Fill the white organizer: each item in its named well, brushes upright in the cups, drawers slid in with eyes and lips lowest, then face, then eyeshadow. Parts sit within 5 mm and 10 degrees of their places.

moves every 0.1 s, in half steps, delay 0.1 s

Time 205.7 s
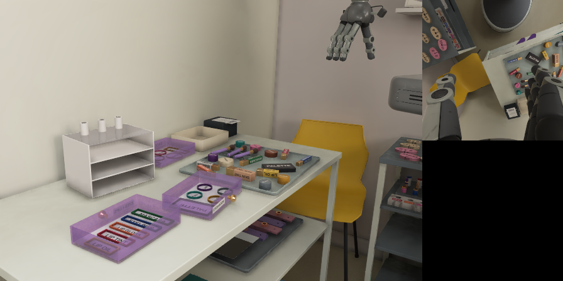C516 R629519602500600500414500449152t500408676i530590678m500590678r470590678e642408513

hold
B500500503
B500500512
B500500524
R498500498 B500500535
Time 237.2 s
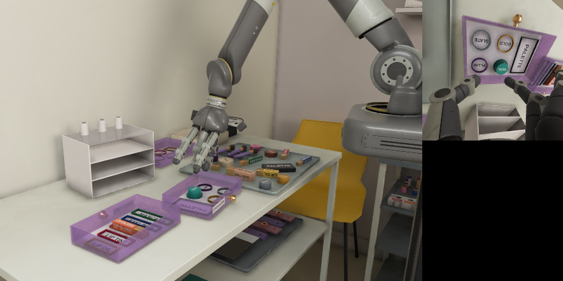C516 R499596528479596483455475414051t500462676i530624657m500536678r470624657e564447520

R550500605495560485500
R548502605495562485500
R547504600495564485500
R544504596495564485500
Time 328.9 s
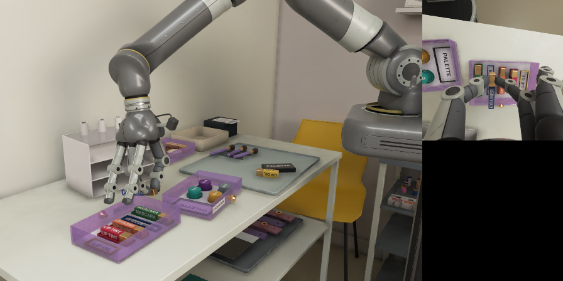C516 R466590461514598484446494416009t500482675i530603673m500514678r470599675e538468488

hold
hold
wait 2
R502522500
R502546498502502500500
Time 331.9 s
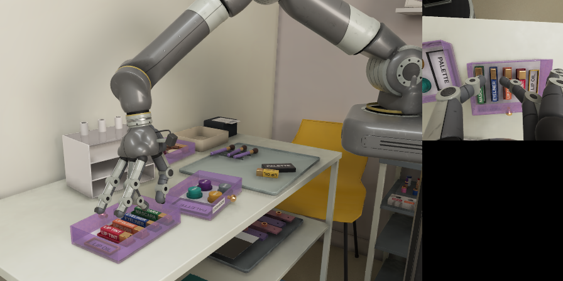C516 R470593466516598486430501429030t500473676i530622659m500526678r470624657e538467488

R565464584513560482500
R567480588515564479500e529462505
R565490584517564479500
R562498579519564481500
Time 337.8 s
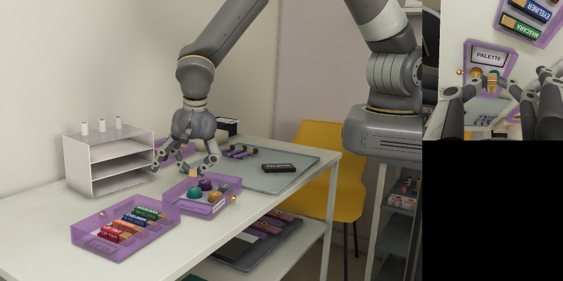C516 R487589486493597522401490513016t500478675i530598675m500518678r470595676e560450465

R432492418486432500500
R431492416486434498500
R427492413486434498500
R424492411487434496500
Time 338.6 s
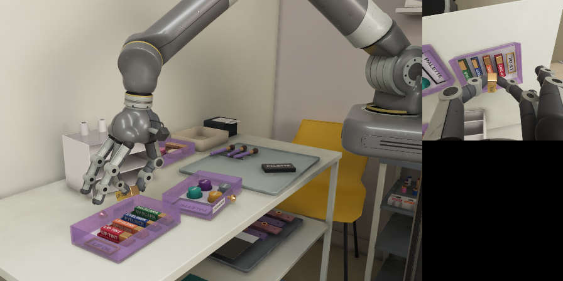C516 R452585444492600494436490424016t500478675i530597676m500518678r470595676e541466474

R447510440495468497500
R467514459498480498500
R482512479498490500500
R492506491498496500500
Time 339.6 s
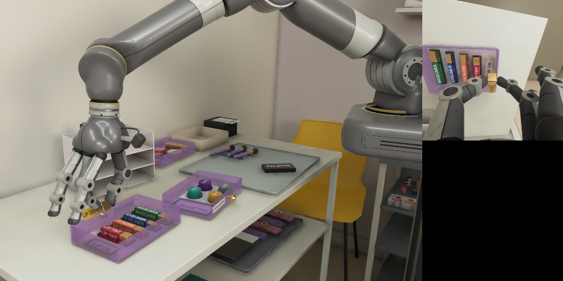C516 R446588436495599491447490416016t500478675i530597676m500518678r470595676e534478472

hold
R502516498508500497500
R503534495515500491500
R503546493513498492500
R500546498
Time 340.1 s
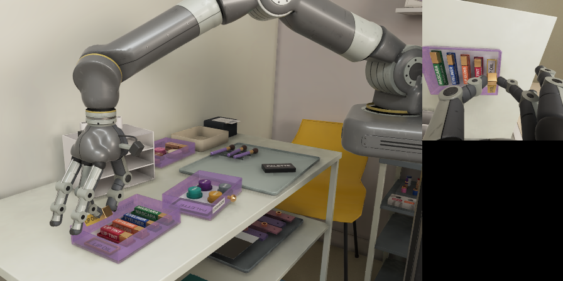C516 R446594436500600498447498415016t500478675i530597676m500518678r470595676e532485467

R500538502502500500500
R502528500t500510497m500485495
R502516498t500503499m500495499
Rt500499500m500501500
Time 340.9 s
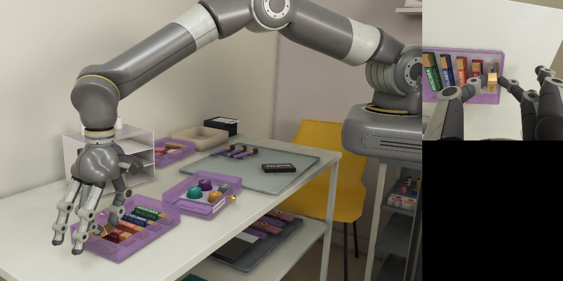C516 R446601436500600499447499415023t500475676i530597676m500521678r470595676e530489467

Ri500509495m500502500r500510495
Ri500516490r500517491
Ri500520487r500517490
Ri500516489r500516489
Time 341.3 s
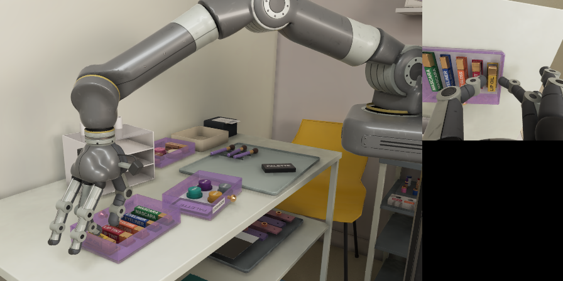C516 R446601436500600499447499415025t500475676i530613666m500523678r470611668e530489467

Ri500512491r500514489
Ri500508494r500511492
Ri500505496r500507495
hold
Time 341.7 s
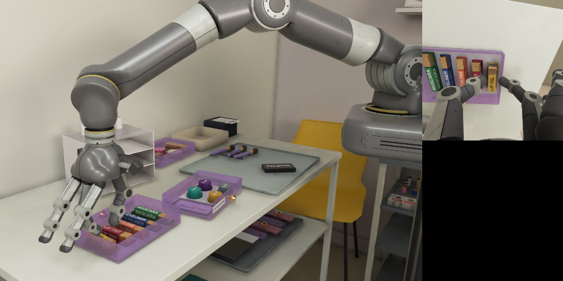C516 R446601436500600499447499415025t500475676i530624658m500523678r470624658e530489467

Ri500501499
R494494501500492502500i500502498r500500499
R486486502501476506500
R481482505502458510500r500502498
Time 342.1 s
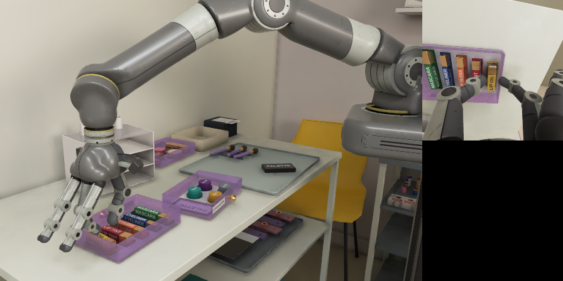C516 R445600436498600500455499411025t500475676i530623659m500523678r470621660e530489467

R477488506504446512500r500505496
R473492507506440513500r500505496
R471496507507440515500
R473496507508446513500
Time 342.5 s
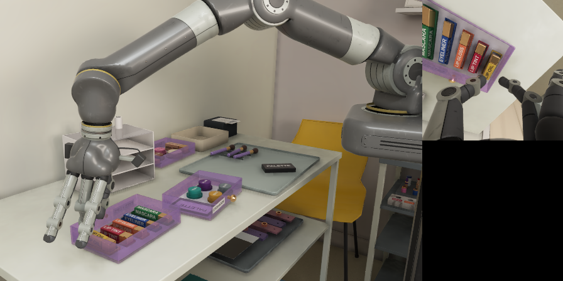C516 R438597438487599501502501400025t500475676i530623659m500523678r470624658e530487470

R477498506508456511500
R480500503505470507500
R488500502503484504500
hold
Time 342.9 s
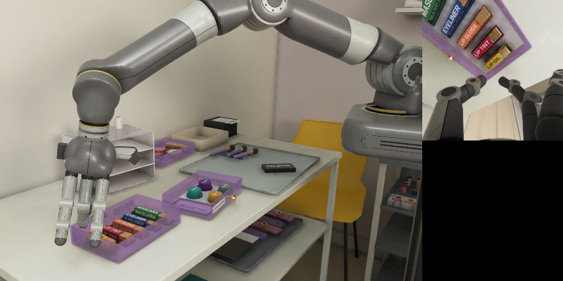C516 R434597438483598501522505403025t500475676i530623659m500523678r470624658e530488471

R500500502500500502500
hold
R500498500
hold
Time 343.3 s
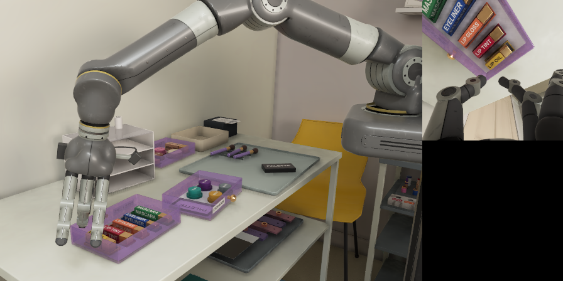C516 R434597438482598501522505403025t500475676i530623659m500523678r470624658e530487471

hold
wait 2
R500514500
R500528500
R500534502
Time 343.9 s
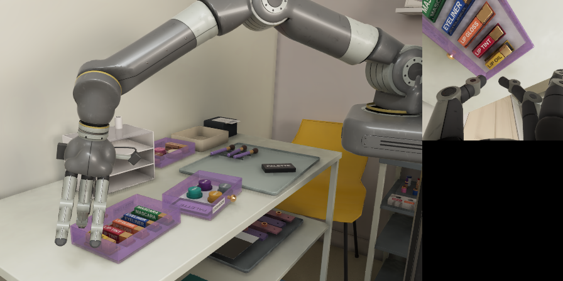C516 R434600438482598501522505403025t500475676i530623659m500523678r470624658e529489471

R500532502498500500500
R502528502
R500520500
R502512500
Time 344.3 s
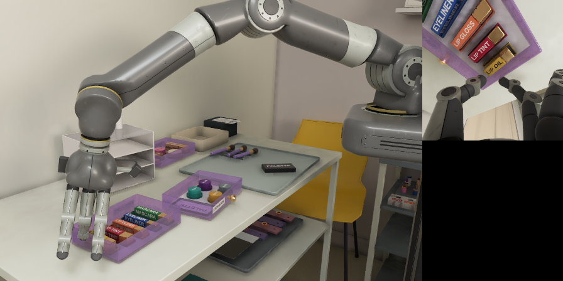C516 R434606438482598501522505402025t500475676i530623659m500523678r470623658e528492471

R502504500
R502500500
R504500497
R506500497
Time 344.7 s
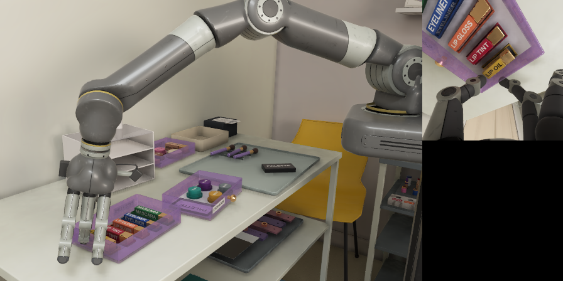C516 R435607438482598501522505402025t500475676i530623659m500523678r470623658e528492471

R506500497
R506502497
hold
R502500500
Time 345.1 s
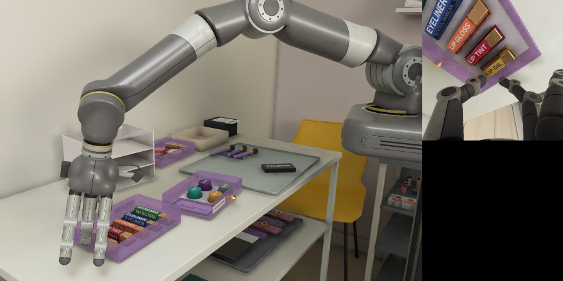C516 R436607437482598501522505402025t500475676i530623659m500523678r470623658e528492470

R502498500
R500488500
R500478500
R500472502
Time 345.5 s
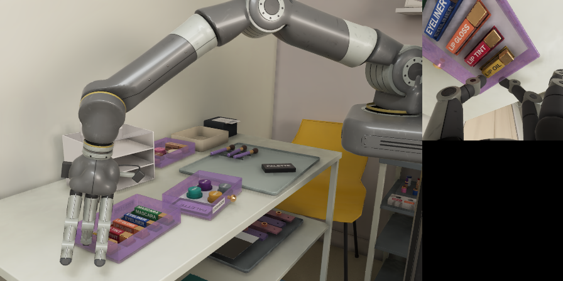C516 R436605437482598501522505402025t500475676i530623659m500523678r470623658e529490470

R500472502
R500480500
hold
R500498500
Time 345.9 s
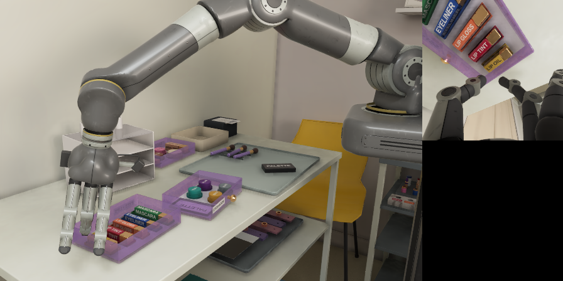C516 R436601437482598501522505402025t500475676i530623659m500523678r470623658e530488471

hold
hold
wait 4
R510480512500508498500t500491500m500509500
R523462529498520498500t500483500m500517500
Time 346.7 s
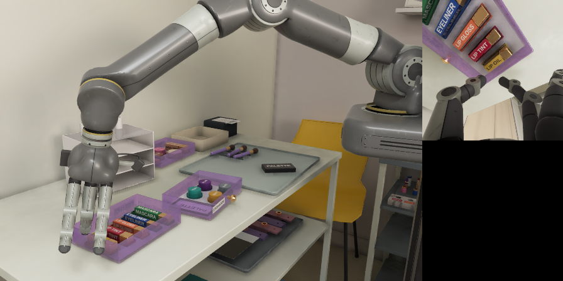C516 R437600438483598501519504402028t500473676i530623659m500525678r470623658e530486471

R545458553495532497500t500484500e530428519
R565470574493540493500
R573482587493548493500m500504500
R579492594494556491500
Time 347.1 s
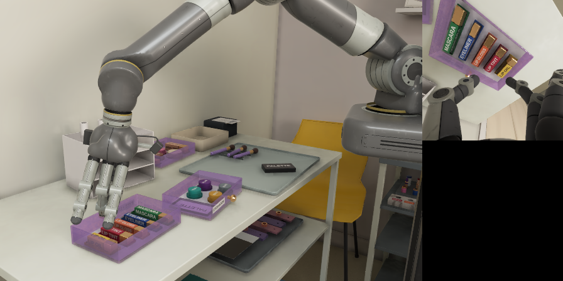C516 R449593453485599501490500401058t500458676i530623659m500540678r470623658e538470478

R581496594494562491500
R579498594494564491500
R576500593496566490500
R576500591496566490500
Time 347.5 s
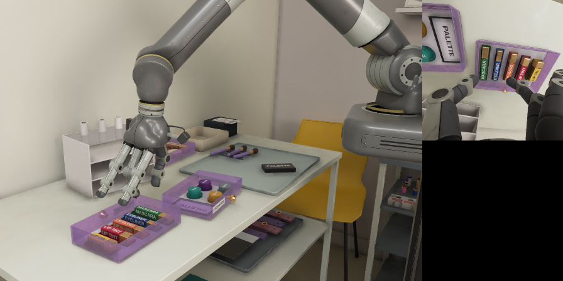C516 R469592476493600502439497421059t500457676i530623659m500540678r470623658e546458484

R573500585498566490500
R571500585500568490500
R569500584501568492500
R568500582501566492500e521480507
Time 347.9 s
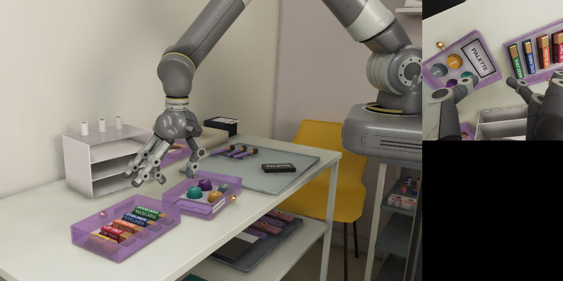C516 R485592494500600503408501462059t500457676i530623659m500540678r470623658e552451488

R568500582503566491500
R568500580505566491500
R568500582505566491500
R568498582507566493500
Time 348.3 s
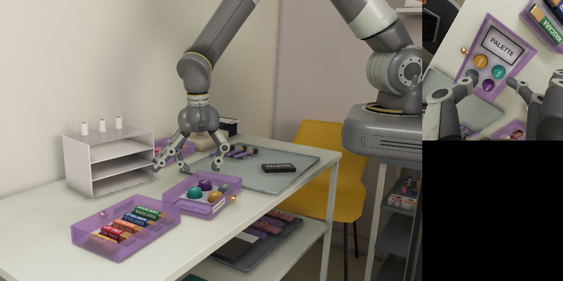C516 R501592512507600504401507513059t500457676i530623659m500540678r470623658e556448490

R569500584509566492500
R571500583509566492500
R573500587509564492500
R576500589511564494500
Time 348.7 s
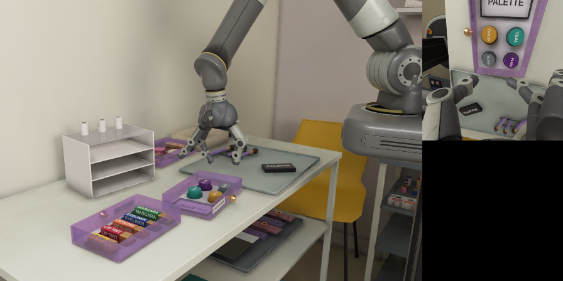C516 R515592528513599504417509554059t500457676i530623659m500540678r470623658e558446493

R576500591513564494500
R578500592513564494500
R579504594513560494500
R579508594513556494500e481518519
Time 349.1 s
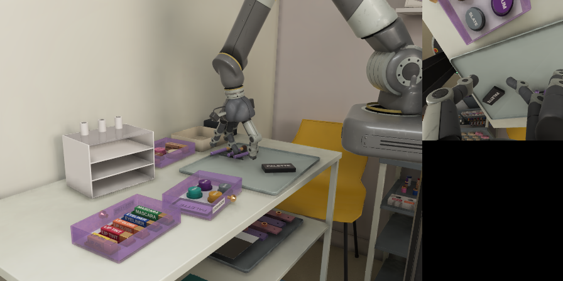C516 R535593551521598505457504590059t500457676i530623659m500540678r470623658e557447497

R573514587513548496500e476524524
R566522578512540496500e473526531
R548530557510530496500
R526532532506520497500
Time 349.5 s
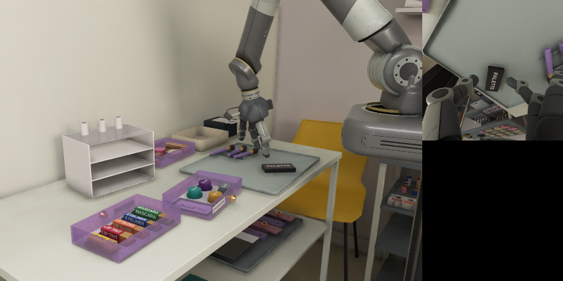C516 R547597565525597505483499599059t500457676i530623659m500540678r470623658e551453504

R510522512504510499500
R505510505
hold
hold
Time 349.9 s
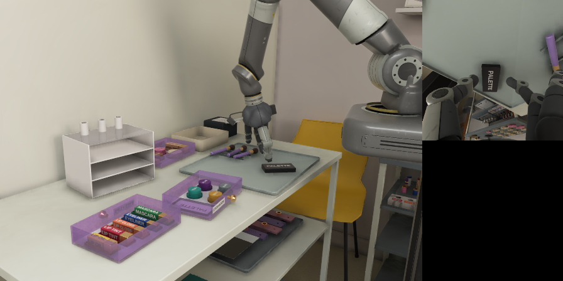C516 R549600567525597506488497599059t500457676i530623659m500540678r470623658e549455506

hold
hold
hold
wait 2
R501516496
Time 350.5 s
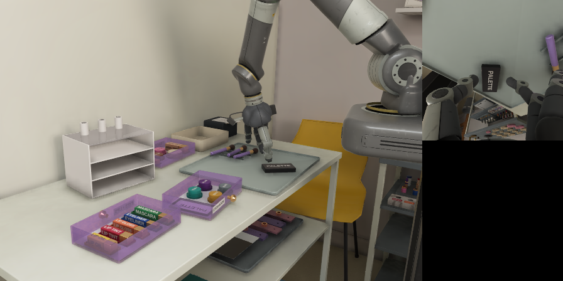C516 R549600567525597506487497599059t500457676i530623659m500540678r470623658e549455505

R503532493
R503540493
R503538495
R502530500
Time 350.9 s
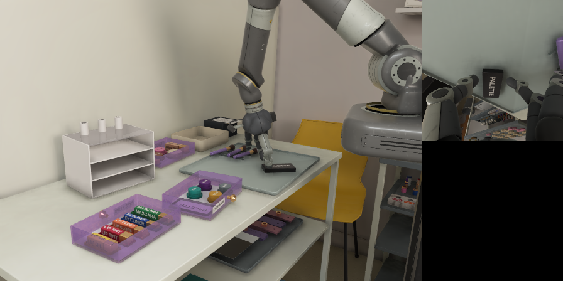C516 R549609566526597506487497599059t500457676i530623659m500540678r470623658e546460508

R500522500t500504500i500502498m500496500
R500512500500500500500t500505500m500495500
R500504500
Rt500505500m500495500
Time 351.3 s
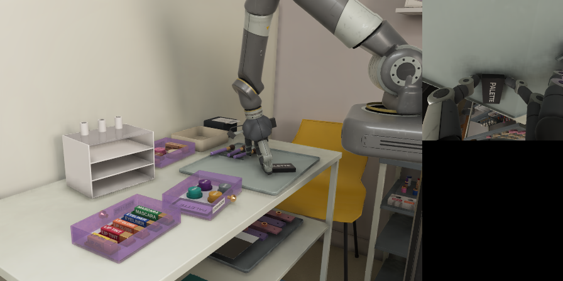C516 R549611566526596506488497599051t500461676i530622659m500536678r470623658e544462509

Rt500505500m500495500
Rt500501500m500500501
Rt500505499i500501499m500493498r500499500
R502498502t500510498i500498502m500484496r500496503
R502478500t500514497i500494505m500478494r500493506
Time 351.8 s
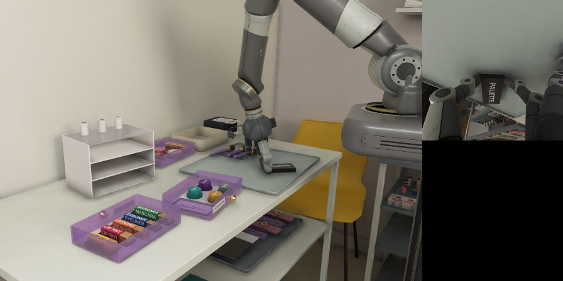C516 R549611566526596506488497599047t500463676i530620661m500534678r470617663e544462509

R500454498500498500500i500492506r500493505
R489440484500484502500t500515496i500492506m500479494r500494504
R480440463499468504500i500494504r500495504
R466450441497450507500i500498501r500492505
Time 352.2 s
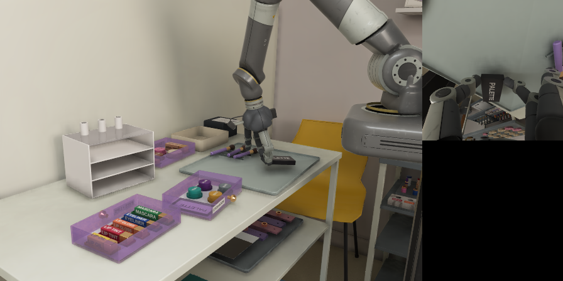C516 R546598561521597509471497596046t500464676i530607671m500534678r470611668e552452503

R457460426497438507500
R455472422495434507500
R455478424493434507500i500504498r500496502
R458484430493432505500r500495502
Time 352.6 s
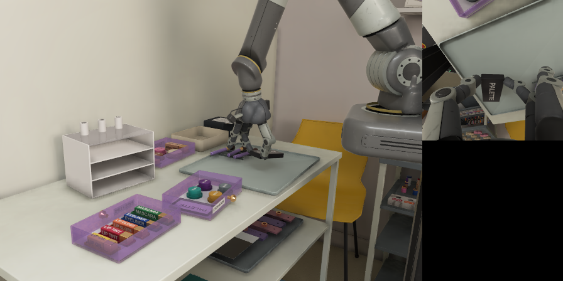C516 R537593546511598514433497574046t500464676i530604673m500534678r470604672e564442495

R458486432493432505500
R460488434491434506500r500495502
R461486436488434504500i500499500r500494502
R461488436488432502500
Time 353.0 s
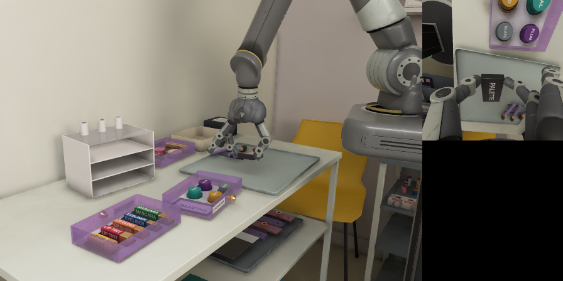C516 R526589529500600510403498524046t500464676i530607671m500534678r470596675e572438495

R459488438490432502500i500497502
R459488438490434502500i500495503
R459486436488434500500
R459488434489434498500i500498501
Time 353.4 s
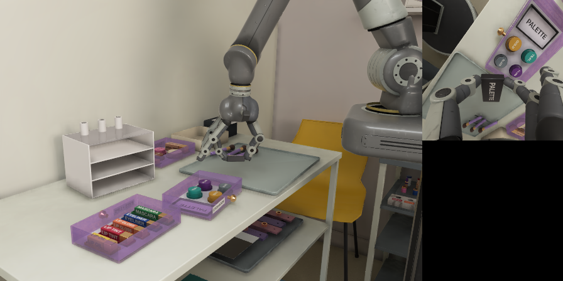C516 R518587517497600502402497479046t500464676i530602673m500534678r470594676e574437498

R456488432489434496500i500499500
R454488429489432494500
R451488427491432493500i500498501
R448492421493436495500i500496502e464520490
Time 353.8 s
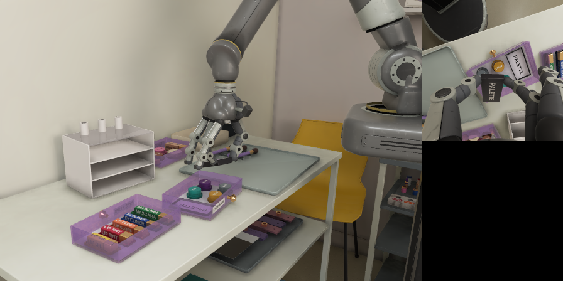C516 R508584501502600495426498433046t500464676i530601674m500534678r470594676e569439499

R448496419493440495500e459524485
R459502434495456495500
R473508458497472496500
R486508478498484498500
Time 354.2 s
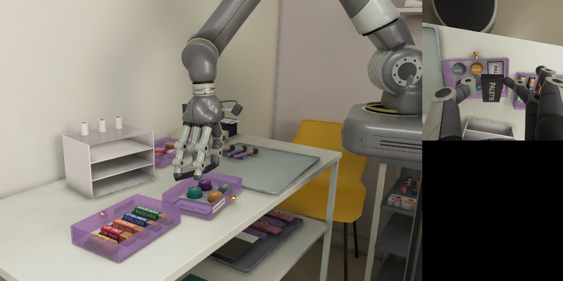C516 R499585487508599493453498412046t500464676i530598675m500534678r470594676e561444497

R494504491498494500500
hold
R500500500
hold
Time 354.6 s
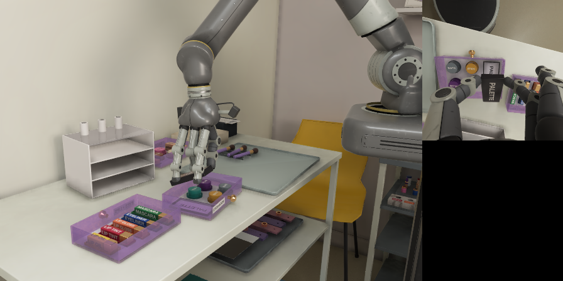C516 R498586486508599493456497410046t500464676i530598675m500534678r470594676e560445497

hold
hold
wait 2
R502520500503500506500
R502542502504502510500
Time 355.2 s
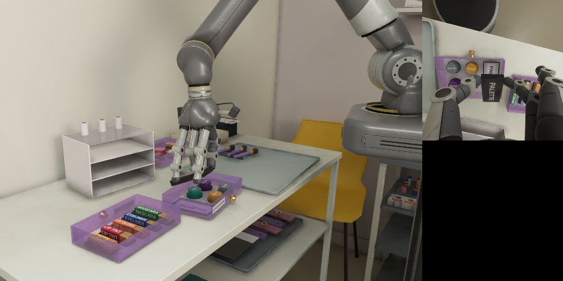C516 R498587486507600493456497410046t500464676i530598675m500534678r470594676e560445496

R502552502503502508500
R502554502503500506500
R502546500
R502534498t500511498i500499500m500484496
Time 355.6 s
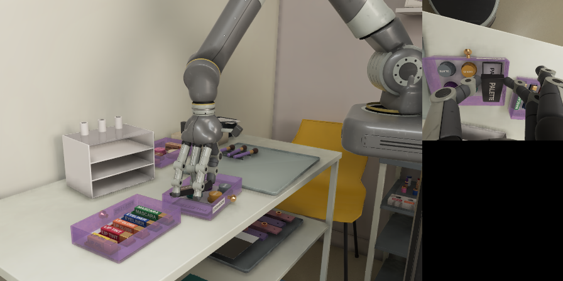C516 R499598486503600495455497411046t500464676i530598675m500534678r470594676e554449496

R500518500t500504499m500494499
Rt500499500i500501500m500501500
Rt500498500i500501500m500502500
Rt500497500m500503500
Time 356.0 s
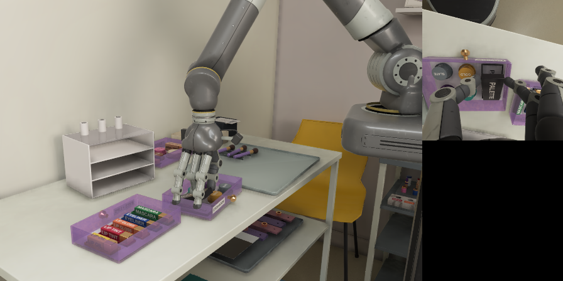C516 R499601486502600495455497411050t500462676i530598675m500536678r470594676e553451496

R500500500t500497500
Ri500503498r500504498
Rt500498500i500514492m500501500r500516492
R502500502i500520487m500501500r500518490
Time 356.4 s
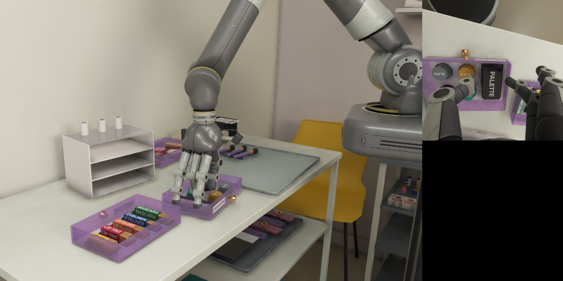C516 R499601486502600495455497411055t500460676i530606671m500538678r470603672e553451496

R512500512496500503500i500519487r500521487
R523498527495498505500i500512491r500516489
R535496541493498507500i500508493r500512492
R542498546491496510500i500505496r500506495
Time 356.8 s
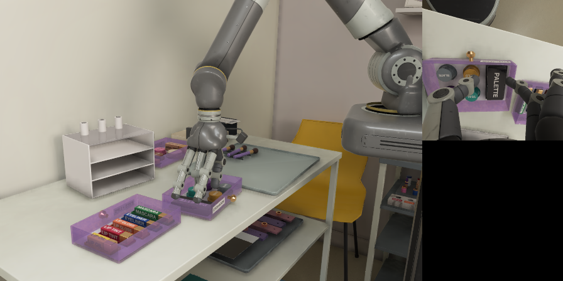C516 R504601492498600491457491410055t500459676i530622660m500538678r470623658e556448501

R540500544491496510500
R535502539493498505500i500502498r500501499
R525506528496500503500
R515514516r500505496
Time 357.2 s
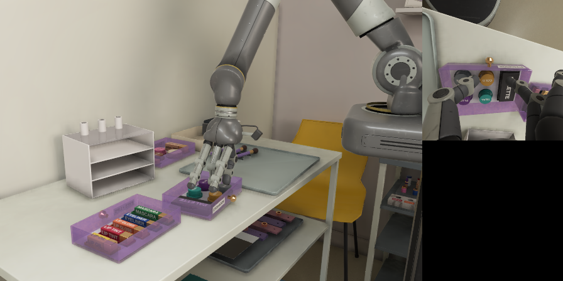C516 R511601499494599487459486410055t500459676i530624658m500538678r470622660e562446512

R507518507
R503518504r500502498
R502516502
R504512499
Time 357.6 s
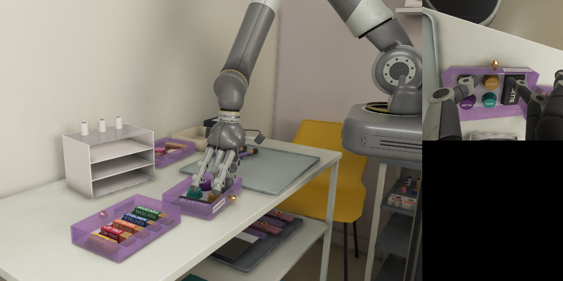C516 R512605500494599487458486410055t500459676i530624657m500538678r470625657e560448513

R508508497
R513502494
R523500490
R528500485
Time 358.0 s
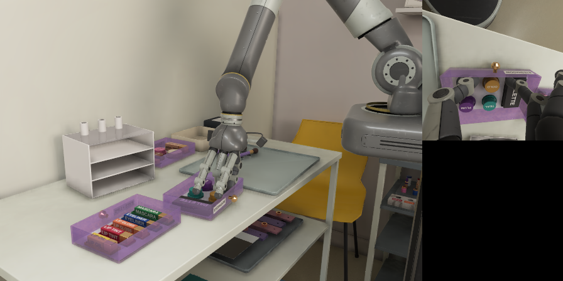C516 R514606499494599488459486410055t500459676i530624657m500538678r470625657e560448513

R530500485t500499500m500501500
R532500485
R530500487
R525500490
